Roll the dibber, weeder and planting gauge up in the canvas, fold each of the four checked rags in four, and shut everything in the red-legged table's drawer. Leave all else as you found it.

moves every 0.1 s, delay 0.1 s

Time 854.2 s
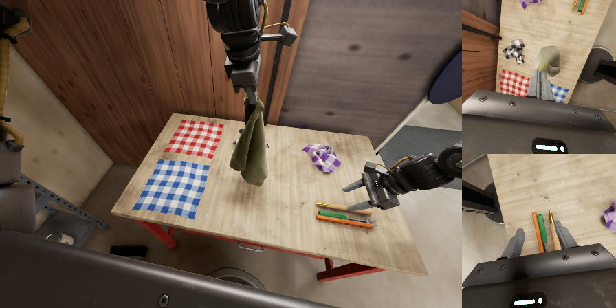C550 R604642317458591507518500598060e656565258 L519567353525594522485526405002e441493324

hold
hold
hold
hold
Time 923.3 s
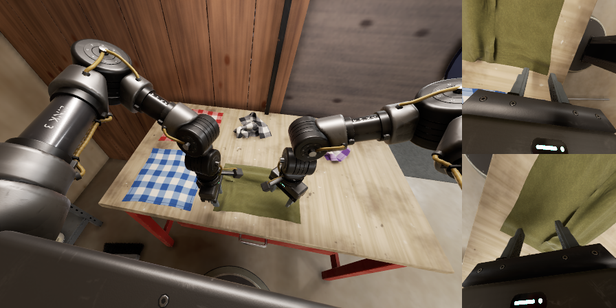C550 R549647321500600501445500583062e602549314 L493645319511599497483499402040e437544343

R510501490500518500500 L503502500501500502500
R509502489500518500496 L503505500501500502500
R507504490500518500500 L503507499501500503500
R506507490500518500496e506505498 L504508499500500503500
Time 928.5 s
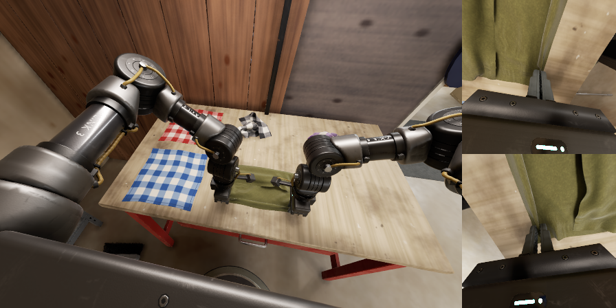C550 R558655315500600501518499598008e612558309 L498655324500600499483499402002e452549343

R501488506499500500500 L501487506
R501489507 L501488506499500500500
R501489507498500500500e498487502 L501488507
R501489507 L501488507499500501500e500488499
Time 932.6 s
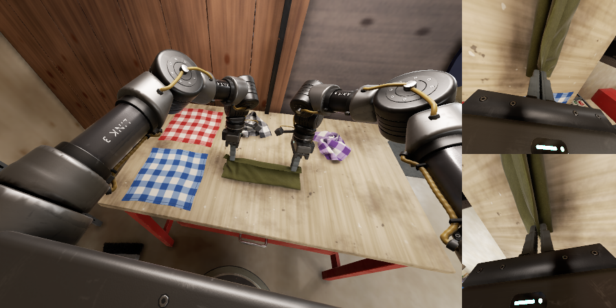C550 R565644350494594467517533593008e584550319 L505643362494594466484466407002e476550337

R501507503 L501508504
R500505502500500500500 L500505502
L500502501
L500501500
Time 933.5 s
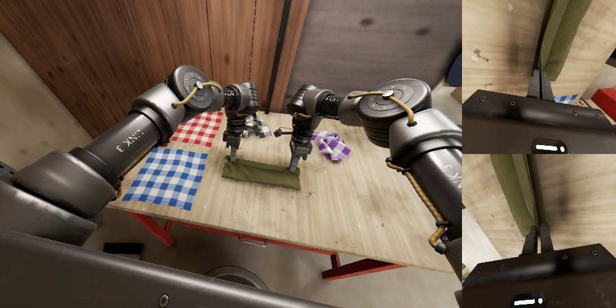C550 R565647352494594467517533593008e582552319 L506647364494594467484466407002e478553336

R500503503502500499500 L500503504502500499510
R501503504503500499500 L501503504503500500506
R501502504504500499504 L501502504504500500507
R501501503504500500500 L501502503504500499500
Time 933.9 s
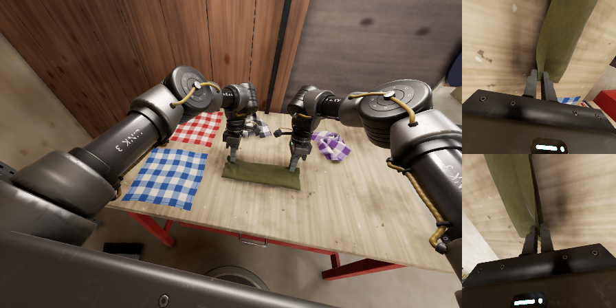C550 R565648353495595471517530594008e583552319 L506648365495595470484469406012e477554337

R500501503503500500506 L501501503504500499508
R500501503503500500500 L500500504504500499500
R500501503503500499506 L501500504503500499506e496502501
R501500503504500499500 L500501503503500499500e495503502
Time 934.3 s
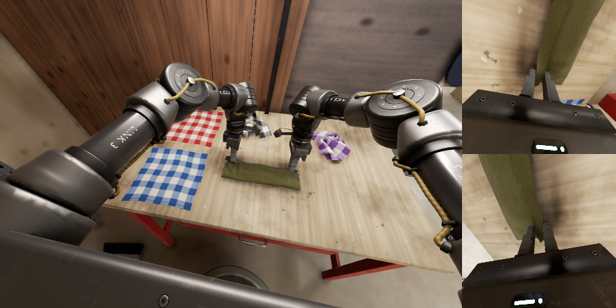C550 R566649355495597475517525595023e586552318 L506648367496597475483475405021e474553338

R501501503504500499504 L501501503503500500504e496501501
R501501505504500499500 L501501505504500500500e496499501
R501501507504500499500 L501501506504500499503
R502500509505500500500 L501500508505500499500
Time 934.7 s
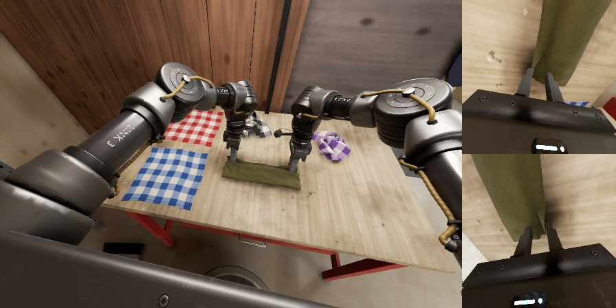C550 R566649356497598481518520596028e588551318 L506649369496598480483480404029e472553338

R502503509504500500505 L501503508505500499504
R502502510505500499500 L502502509505500499500
R502502511505500499503 L502502510505500499500
R502502511505500499500 L502502511505500499500
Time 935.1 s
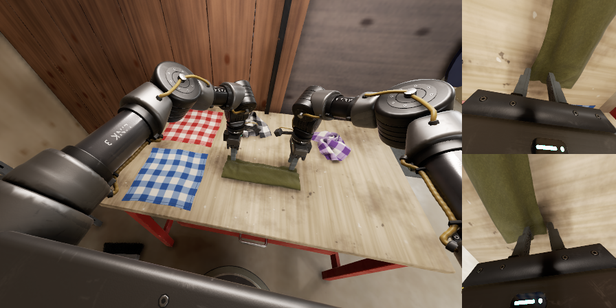C550 R567650360498599487518513598036e589552318 L507650372498599487483487402033e471553339

R502502512505500499500 L501502512505500499505
R502501513506500499500 L502502512505500499500
R502500512506500499504 L502501512506500499500
R502498511505499499500 L503498512505501499500
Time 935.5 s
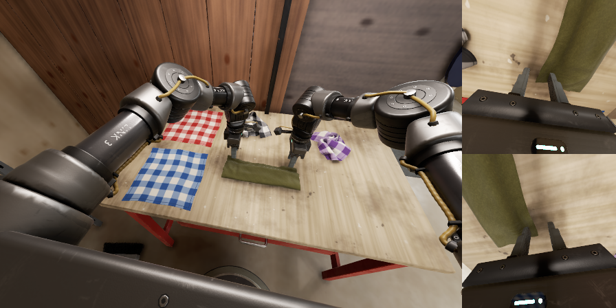C550 R568651366499600495518505598040e589552318 L508651377499600494482494402038e471554339

R502494511504497499500 L502493511504502499500
R502487510503496499500 L502487509503504499500e499495501
R501481509502494500500 L501482508502506500503
R501477507501493500500 L501478508501507500500
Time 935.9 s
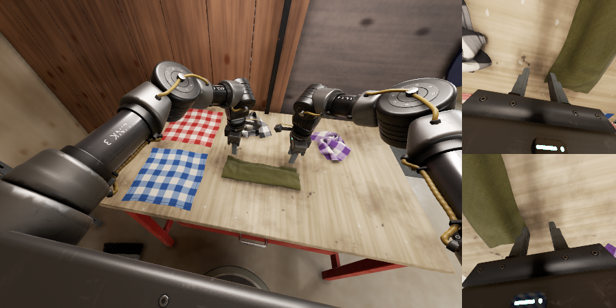C550 R568648370500600500514500599040e588549318 L509647382500600499478499402038e470552339

R501476506500493500500 L501476506500507500500
R501478505500494500500 L501477506500506500500
R501480505500494500500 L501480505500506500500
R501485504500496500500 L501485504500505500500
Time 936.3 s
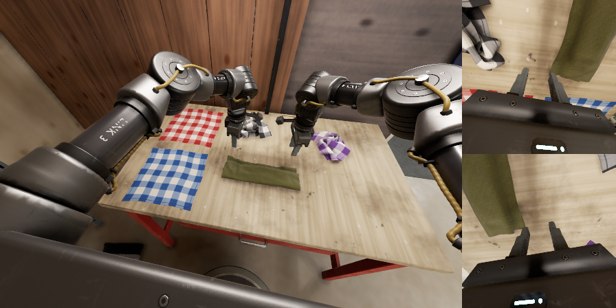C550 R569638373500600500504500600040e587543318 L509638384500600500469500405041e472546338

R501491502500497500500 L500491502
R500496501 L500496501500501500500
hold
hold
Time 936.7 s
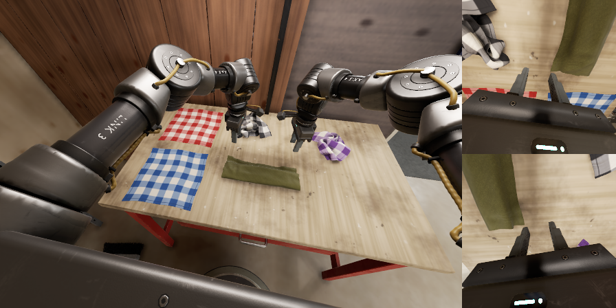C550 R569635373500600500500500600040e587542318 L509635385500600500466500406041e472545338

hold
R498500498500501500500 L496500498
R496500497500501500512 L490499497500499500500
R493500495500502500500 L479498495500498500500
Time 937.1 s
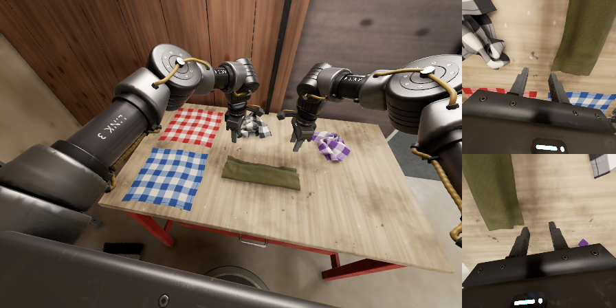C550 R568635373500600500501500600040e587542318 L508635385500600500466500406041e470544339

R489499494500502500524 L470497493500498500500
R485499492500503500500 L462497491500497500500
R483500491500503500512 L458496490500497500500
R483500489500503500500 L455496490500497500500
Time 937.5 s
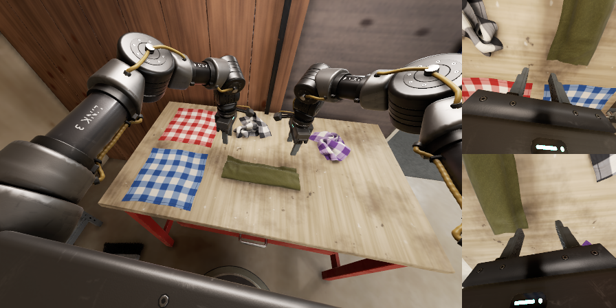C550 R564635370500600500504500600070e587541318 L495634382500600500470500405041e451540342

R482501489500503500507 L454497489500497500500
R481502489500503500500e495497501 L453498487499496500500e451491498
R479503488500503500504 L452499486499497500500e450490495
R479503488500503500500 L451500485500497500500
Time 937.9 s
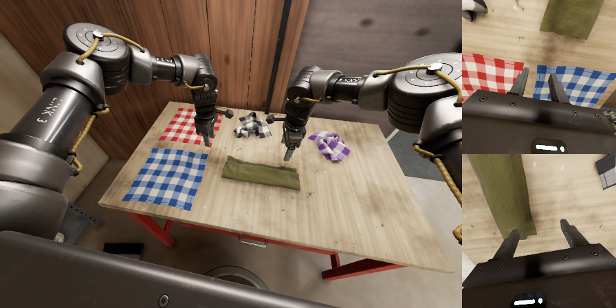C550 R556636366500600501509499600087e586540318 L476633377500600500474500403041e430536342

R478505487500503500505 L450501484
R477506487 L450502483499498500500
R477506487500502500505 L448502483499498500500
R477506488 L449502483500498500500
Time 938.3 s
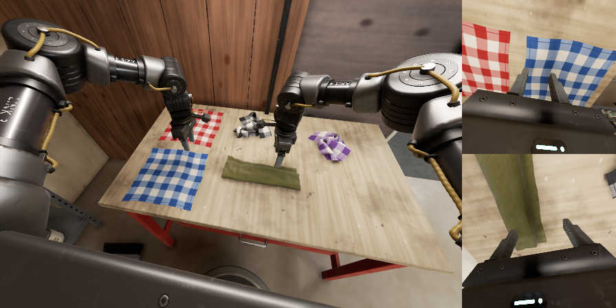C550 R547638361500600501512499599097e583542318 L456633371500600500477500403041e409535337

R477506487500502500504 L449502483500498501500e456498481
R477506487500502500500 L450502483499498501500e457503479
R479506488500502500505 L451502483499498500500e455509476
R480507489499502501500 L454503484500498500500e458509475
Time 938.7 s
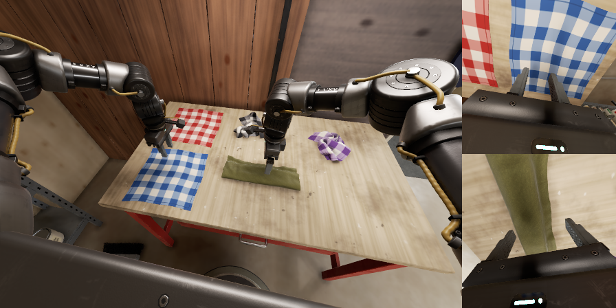C550 R538640356501600501515499599106e579544319 L435634364500600500480500402041e390537328

R481508490500502501500 L458504486500498500500e466506477
R487511493 L467505488e476504482
R493513495500501500500 L477506491500499501500
R497514498 L485507494
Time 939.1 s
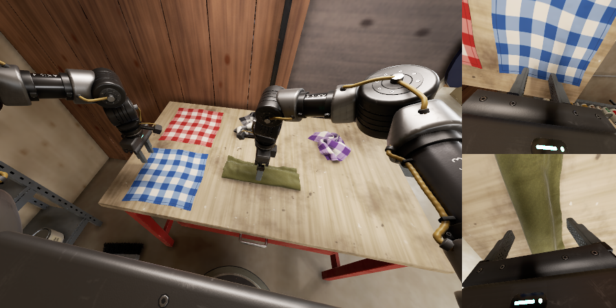C550 R531644352500600501518499598106e576548320 L419636358500600500482500402041e380539320

R499516499 L489508495
R500516500 L490509496
R500515500 L490509496
R500514500 L492508496e493511495
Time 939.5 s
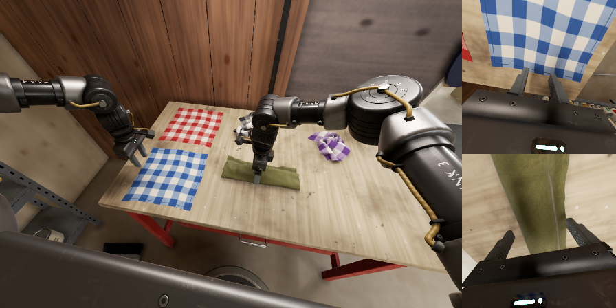C550 R530650352500600500518500598106e574553320 L414639356500600500482500402041e376541318

R501512500 L493507496e492511494
R500509500 L495505498
R500505500 L497503500
R500502500
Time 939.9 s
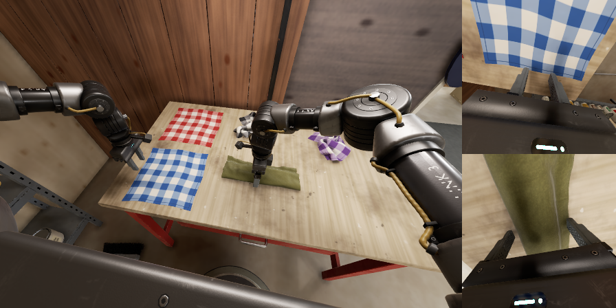C550 R530655352500600500518500598106e573555320 L411642355500600500482500402041e375544316

L500500499
hold
hold
hold
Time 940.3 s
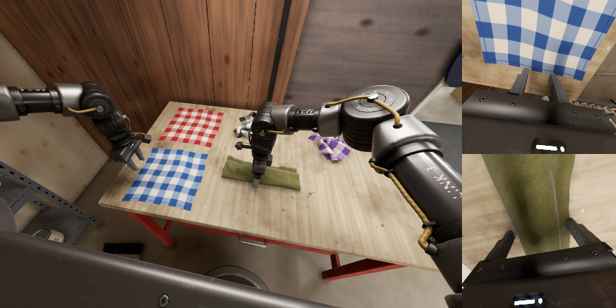C550 R530655352500600501518499598106e573556320 L411642355500600500482500402041e374544316

R500500500500500500495
hold
R500500500500500500495
R500500500500500500494
hold
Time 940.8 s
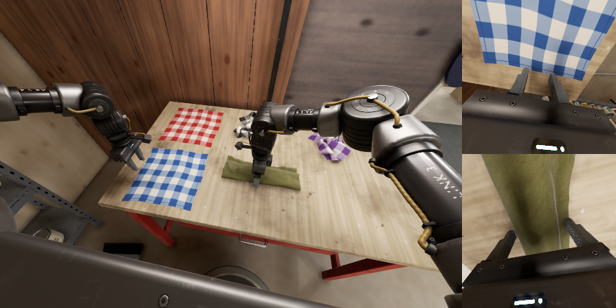C550 R530655352500600501518499598098e573556320 L411642355500600500482500402041e374544316

hold
R500500499500500500495
hold
R500500500500500500497
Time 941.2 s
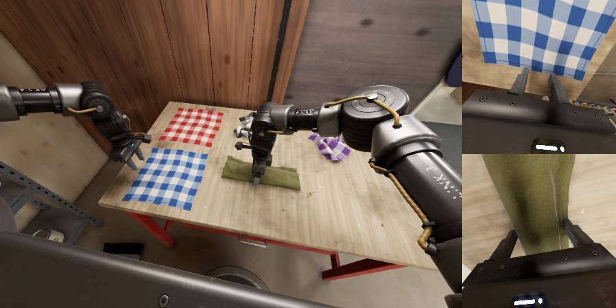C550 R530655352500600500518500598093e573556320 L411642355500600500482500402041e374544316

hold
R500500500500500500495
hold
R500500500500500500497
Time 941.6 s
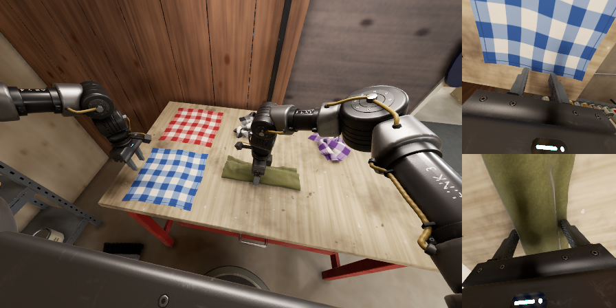C550 R530655352500600500518500598085e573556320 L411642355500600500482500402041e374544316

hold
hold
hold
R501500499500500500495
hold
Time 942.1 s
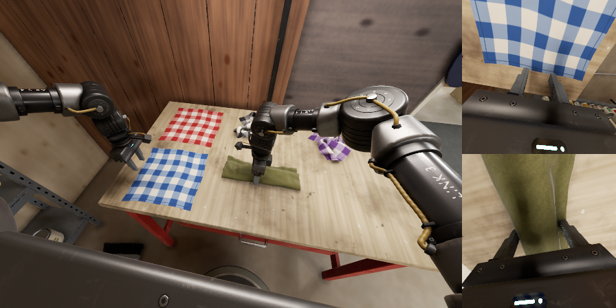C550 R530655352500600500518500598077e573556320 L411642355500600500482500402041e374544316

R500499500500500500497
hold
R500500500
hold
R500500500500500500495
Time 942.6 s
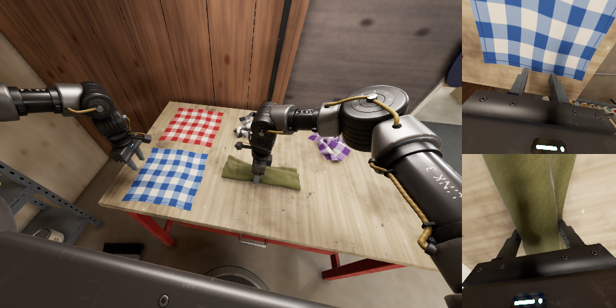C550 R530655352500600500518500598074e573556320 L411642355500600500482500402041e374544316

hold
R500500500500500500497
hold
hold
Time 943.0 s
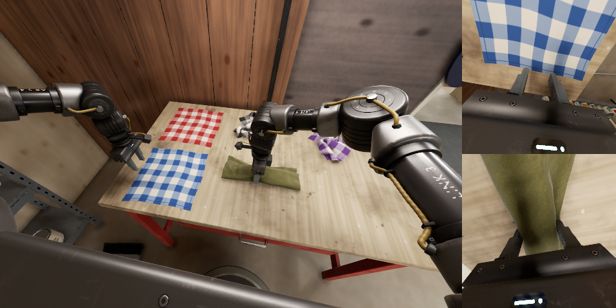C550 R530655352500600500518500598066e573556320 L411642355500600500482500402041e374544316

hold
R500500500500500500495
hold
R500500499500500500497
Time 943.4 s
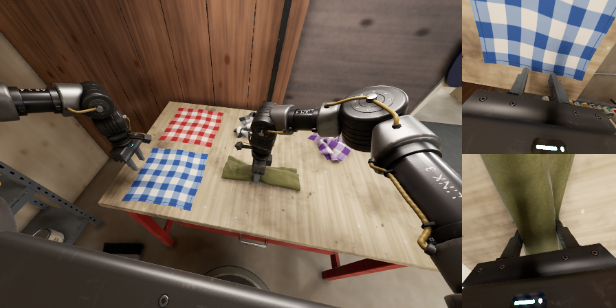C550 R530655352500600500518500598063e573556320 L411642355500600500482500402041e374544316

hold
R501501500500500500495
R501501500
R500500500500500500504
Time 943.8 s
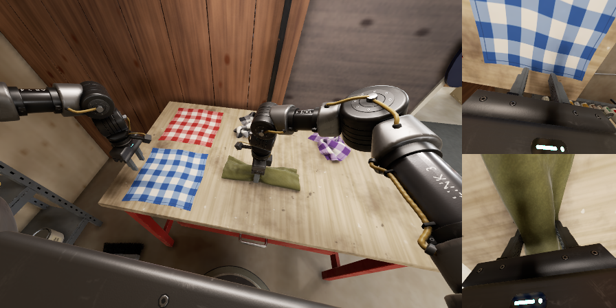C550 R530655352500600501518499598061e573556320 L411642355500600500482500402041e374544316

hold
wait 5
R501498500
R501497499
R501495499
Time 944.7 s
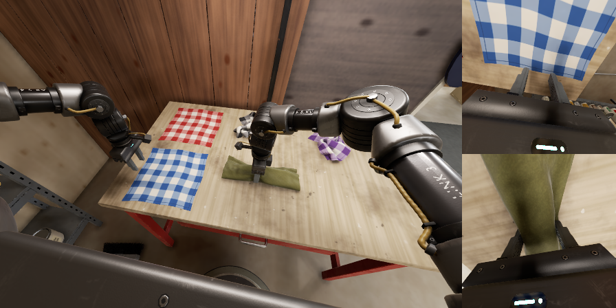C550 R530655352500600501518499598061e573555320 L411642355500600500482500402041e374544316

R500494500
R501493500
R501493499
R501493498
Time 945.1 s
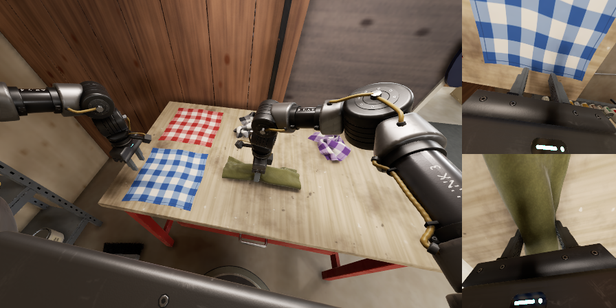C550 R531653352500600501518499598061e574554320 L411642355500600500482500402041e374544316

R502493498
R504493498
R506493497
R507493496
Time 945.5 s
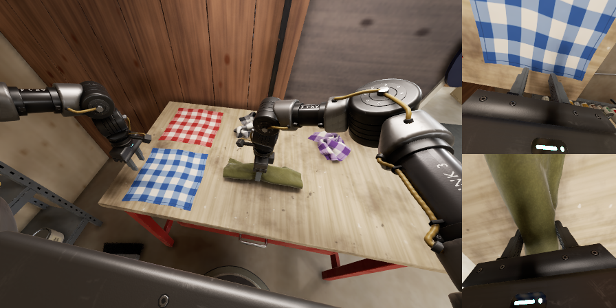C550 R532650351500600501518499598061e576552320 L411642355500600500482500402041e374544316

R508494496
R508495495
R509495495e510493499
R508495495e509493499
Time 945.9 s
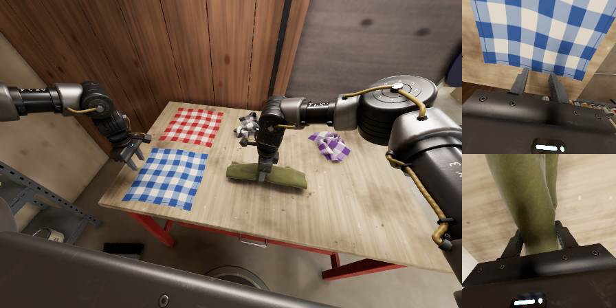C550 R535648349500600501518499598061e580550319 L411642355500600500482500402041e374544316

R508495496e509494499
R507496497e507495499
R505497498
R503498498
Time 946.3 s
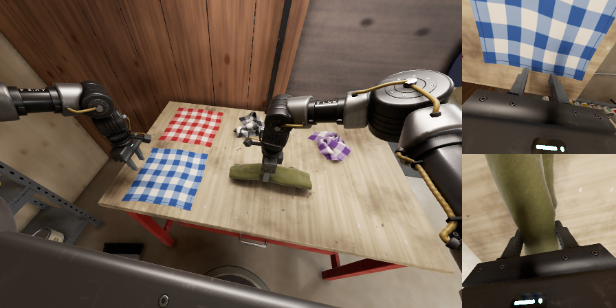C550 R538647348500600501518499598061e583548319 L411642355500600500482500402041e374544316

hold
hold
hold
R503499498
R507498495
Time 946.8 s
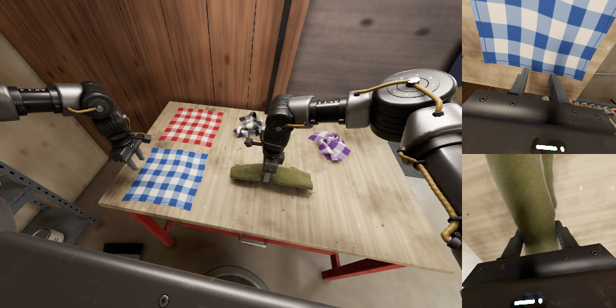C550 R539646347500600501518499598061e584548319 L411642355500600500482500402041e374544316

R514498491
R520498487
R525498484
R528497482
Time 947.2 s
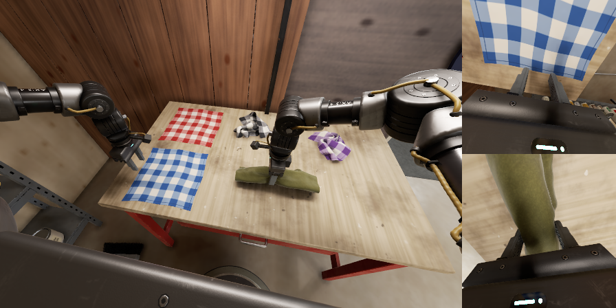C550 R546646343500600501518499598061e593547317 L411642355500600500482500402041e374544316

R529497481
R530497480
R530497480
R530497481e529493487
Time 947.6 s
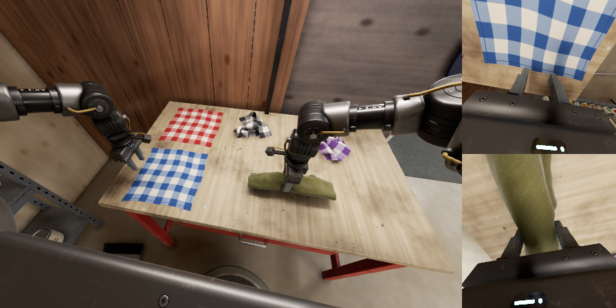C550 R558645335500600501518499598061e606546312 L411642355500600500482500402041e374544316

R530497481
R530497480
R530498480
R530498481
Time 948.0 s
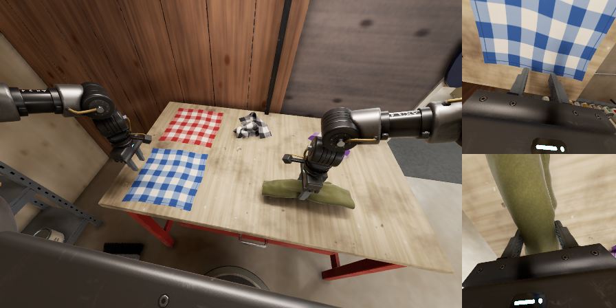C550 R571645327500600501518499598061e618544305 L411643355500600500482500402041e374544316

R531497481
R530497480
R530498481e527495478
R531499481e525497477
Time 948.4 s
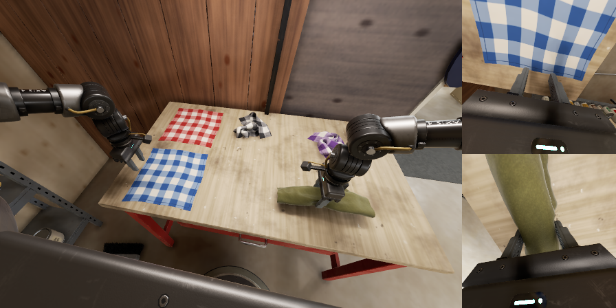C550 R583644319500600501518499598061e630543297 L411643355500600500482500402041e374544316

R531499482e524498476
R531500482e525499474
R531500483
R531500483
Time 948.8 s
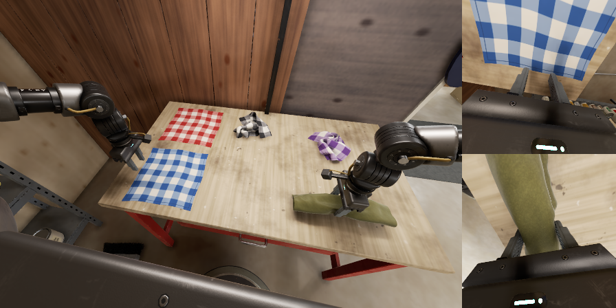C550 R596644312500600501518499598061e641543286 L411642355500600500482500402041e374544316

R531500483
R531500482e524508466
R531500482e522511465
R532500482e520505465
